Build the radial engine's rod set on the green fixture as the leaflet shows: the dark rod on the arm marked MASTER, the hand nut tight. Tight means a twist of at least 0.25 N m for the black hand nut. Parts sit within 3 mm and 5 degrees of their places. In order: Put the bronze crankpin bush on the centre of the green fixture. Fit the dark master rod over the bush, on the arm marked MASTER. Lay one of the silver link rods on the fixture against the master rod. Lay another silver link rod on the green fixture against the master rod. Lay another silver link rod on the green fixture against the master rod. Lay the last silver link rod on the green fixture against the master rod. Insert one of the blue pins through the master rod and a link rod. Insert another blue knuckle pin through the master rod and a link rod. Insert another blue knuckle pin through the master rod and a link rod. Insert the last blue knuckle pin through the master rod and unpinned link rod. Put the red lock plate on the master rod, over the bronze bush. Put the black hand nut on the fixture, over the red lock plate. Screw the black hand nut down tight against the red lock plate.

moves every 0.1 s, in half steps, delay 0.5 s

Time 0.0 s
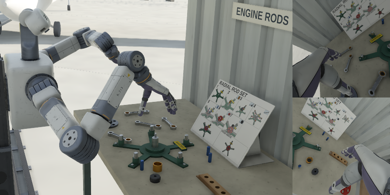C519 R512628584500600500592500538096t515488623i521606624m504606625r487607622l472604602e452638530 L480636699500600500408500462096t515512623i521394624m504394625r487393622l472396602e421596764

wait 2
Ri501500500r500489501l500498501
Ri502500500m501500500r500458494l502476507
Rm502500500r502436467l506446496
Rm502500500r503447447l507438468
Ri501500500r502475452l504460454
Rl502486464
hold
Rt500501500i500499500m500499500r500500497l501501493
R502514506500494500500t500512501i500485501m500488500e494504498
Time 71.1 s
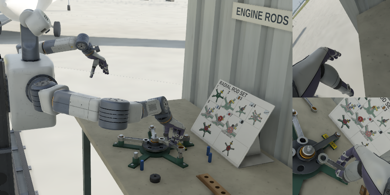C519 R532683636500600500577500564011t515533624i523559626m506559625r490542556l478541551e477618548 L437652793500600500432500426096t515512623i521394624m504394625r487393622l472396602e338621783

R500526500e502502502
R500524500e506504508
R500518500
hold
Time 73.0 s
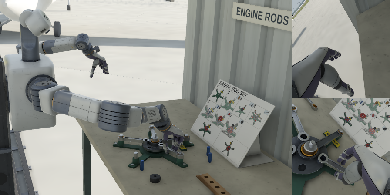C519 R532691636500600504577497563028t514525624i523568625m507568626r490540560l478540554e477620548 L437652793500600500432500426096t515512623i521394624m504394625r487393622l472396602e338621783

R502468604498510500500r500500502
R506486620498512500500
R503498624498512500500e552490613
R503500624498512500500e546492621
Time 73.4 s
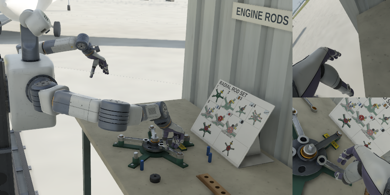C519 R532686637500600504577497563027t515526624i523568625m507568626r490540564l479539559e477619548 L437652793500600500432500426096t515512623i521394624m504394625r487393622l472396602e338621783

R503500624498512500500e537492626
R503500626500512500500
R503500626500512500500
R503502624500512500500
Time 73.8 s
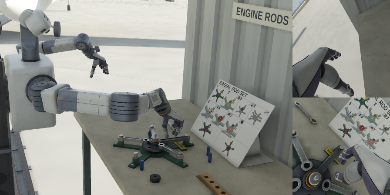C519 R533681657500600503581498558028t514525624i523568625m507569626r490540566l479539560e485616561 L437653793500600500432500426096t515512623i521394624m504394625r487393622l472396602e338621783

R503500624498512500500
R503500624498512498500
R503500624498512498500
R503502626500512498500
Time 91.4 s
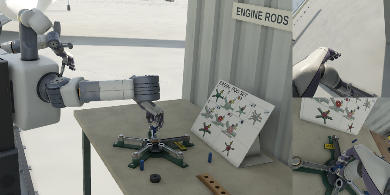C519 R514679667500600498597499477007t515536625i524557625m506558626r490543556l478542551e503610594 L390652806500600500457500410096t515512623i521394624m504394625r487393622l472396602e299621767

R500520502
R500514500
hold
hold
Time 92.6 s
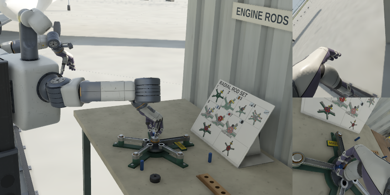C519 R514686667500600497597499477008t515535625i524558625m506559626r490543556l478542551e504613597 L390652806500600500457500410096t515512623i521394624m504394625r487393622l472396602e299621767

Rt500499500l500499502
R502486498500502500500m500499500r500500504l501498504
R506460496r500500502
R525444485500510500500i500501500m500501500r500500502l501499503
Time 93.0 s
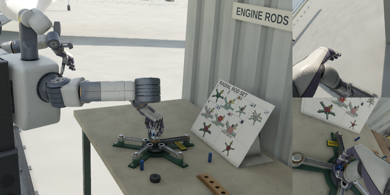C519 R514686667500600497597499477022t515528624i524565625m506566625r490542557l478541552e504613597 L390652806500600500457500410096t515512623i521394624m504394625r487393622l472396602e299621767

R556448469502522500500m500501500r500500502
R583466452502534500500r500500502l500500502
R599482443502540500500
R603496439500540500500e493500474
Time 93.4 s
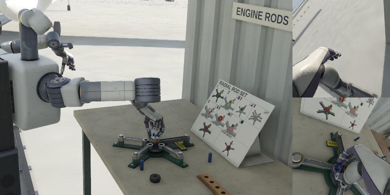C519 R514685667500600496597499476027t515526624i524567625m506568625r490541563l478539557e504612597 L390652806500600500457500410096t515512623i521394624m504394625r487393622l472396602e299621767

R603500439500540498500
R603500439502542498500
R603498439502542498500
R605500440502542498500
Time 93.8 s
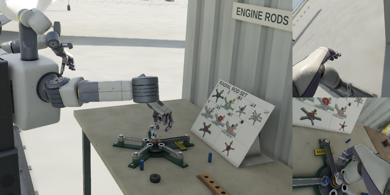C519 R525676660500600498592499461028t515526624i524568625m506568625r490541566l478539559e502610591 L390652806500600500457500410096t515512623i521394624m504394625r487393622l472396602e298621767

R603500441500540498500
R601504443500540498500
R597514443500540498500
R579530454500532498500
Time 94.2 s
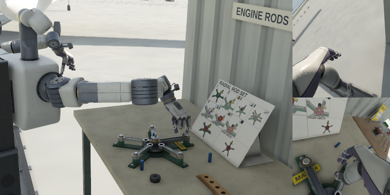C519 R545676648499600499578500438028t515526624i524568625m506568625r490541566l478539560e501611587 L390652806500600500457500410096t515512623i521394624m504394625r487393622l472396602e298621767

R550548471500520498500
R525546487500510498500
R508528496
hold
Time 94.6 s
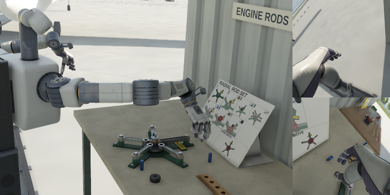C519 R567677635499600500556500417028t515526624i524568625m506568625r490541566l478539560e503613592 L390652806500600500457500410096t515512623i521394624m504394625r487393622l472396602e298621767

R498500500
hold
R500502500
R500518502500498500500
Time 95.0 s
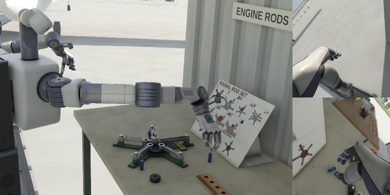C519 R574684631500600500547500412028t515526624i524568625m506568625r490541566l478539560e504617596 L390652806500600500457500410096t515512623i521394624m504394625r487393622l472396602e299621767

R500532504
R500540504
R500538502t500504500i500496500m500495500
R500526500e502504508
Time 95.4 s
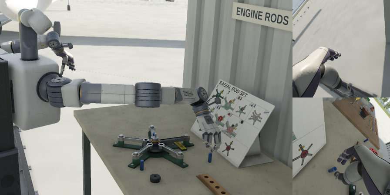C519 R574684631500600500547500412028t515526624i524568625m506568625r490541566l478539560e504617597 L390652806500600500457500410096t515512623i521394624m504394625r487393622l472396602e298621767

R500512500t500504500i500496500
Rt500504500i500496500m500495500
Ri500496500m500495500
Rt500503500i500496500
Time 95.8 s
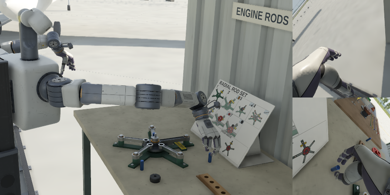C519 R574690632500600500548500412028t515526624i524568625m506568625r490541566l478539560e505619598 L390652806500600500457500410096t515512623i521394624m504394625r487393622l472396602e299621767

Rt500504500i500495500m500495500
Rt500504500i500495500m500495500
Rt500504500i500495500m500495500
Rt500502499i500499499m500499499
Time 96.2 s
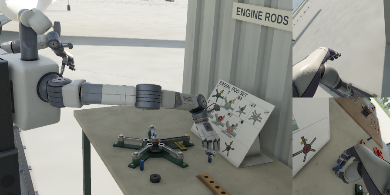C519 R574693632500600500548500412017t515531624i524563625m506562625r490541566l478539560e505620599 L390652806500600500457500410096t515512623i521394624m504394625r487393622l472396602e299621767

Rt500507498i499498499m500498498r500500499l501500499
Rt501511496i499497498m499497497r500500497l501500497
R498486500t501512496i499495498m499495497
R496462500m499495498r500500497
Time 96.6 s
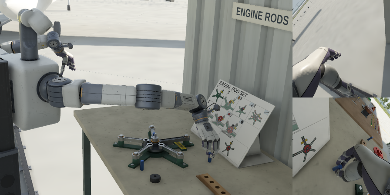C519 R574693632500600500548500412009t515533625i524558626m507557626r490541566l478539560e505620599 L390652806500600500457500410096t515512623i521394624m504394625r487393622l472396602e299621767

R478440505i499494498r500500497l501501497
R445434511
R415442517m500495498r500500497
R397458523r500500497l500500498
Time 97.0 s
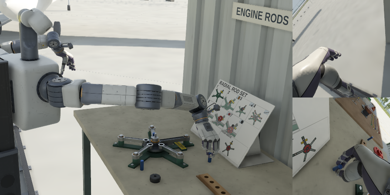C519 R574693632500600500548500412008t515535624i524558625m506557625r490541564l479539558e505620598 L390652806500600500457500410096t515512623i521394624m504394625r487393622l472396602e299621767

R389470524
R384476526r500501497l500500498
R384478526
R384478526
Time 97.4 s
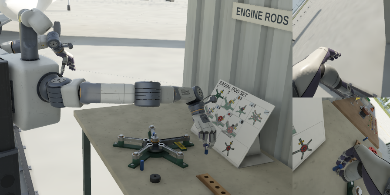C519 R568682633500600500548500412007t515536624i524558625m506557625r490541561l479540555e504615594 L390652806500600500457500410096t515512623i521394624m504394625r487393622l472396602e299621767

R387478524t500509497r500501498l500501499e496476498
R384476526e497464510
R386484526e499456522
R389498524e503470528
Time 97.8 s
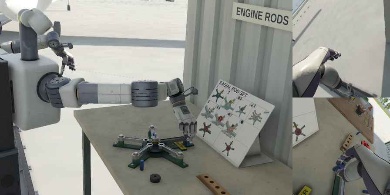C519 R547676638501600500548500412007t515536624i524558625m506557625r490541558l479540553e501612587 L390652806500600500457500410096t515512623i521394624m504394625r487393622l472396602e299621767

R409518519e504484528
R443542511
R476546505
hold
